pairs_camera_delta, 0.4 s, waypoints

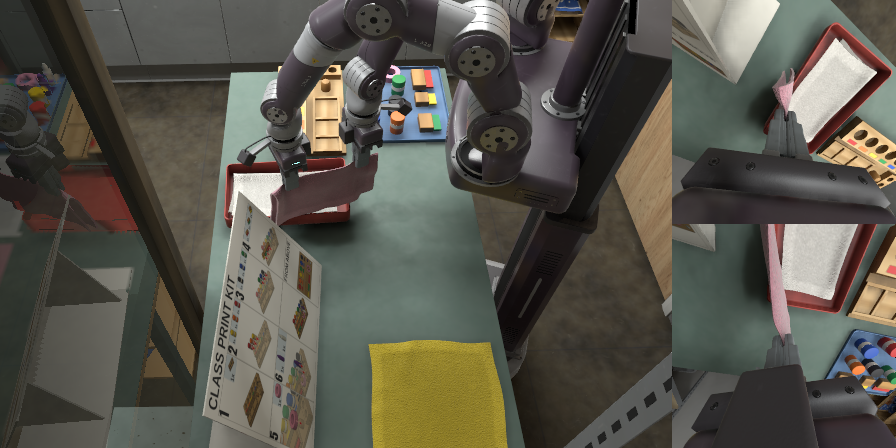R 53 -140 1272, 0 59 81, -41 -74 54, 4. L -96 -89 1238, 1 58 81, -42 -74 53, 4. Base. Camera 1120, 0 -58 -81

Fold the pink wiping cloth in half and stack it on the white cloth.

R: position x=-26 y=+21 z=-16 rotation rx=-0.3 ry=+4.4 rz=+5.8 grip=-4 | L: position x=-35 y=+4 z=-3 rotation rx=-0.2 ry=+4.1 rz=+6.6 grip=-4 | base forward=+0 left=+0 turn_left=+0.0
